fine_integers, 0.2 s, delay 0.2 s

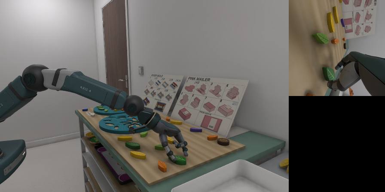R 788 -238 38, 23 -57 -79, 92 39 -2, 26, tips 15 19 125, 15 75 126, 6 44 75. Base. Camera 548 -818 362, 20 96 -17, 98 -21 -3
78788,-23754,3833,14072,21321,-5002,2602,1519,1857,12464,1536,7531,12586,620,4389,7456,0,0,0

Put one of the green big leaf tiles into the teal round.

78602,-23866,3222,14066,21326,-4988,1489,1522,2596,12469,1540,6456,12585,620,4391,7468,0,0,0
